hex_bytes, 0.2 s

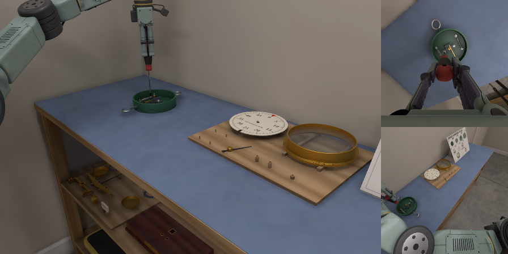R -163 237 1172, 0 100 0, 21 0 -98, 31. Base. Camera 444, -1 42 91, 100 3 0

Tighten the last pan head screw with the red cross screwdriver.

7F47EE8018008022C3D14800800800
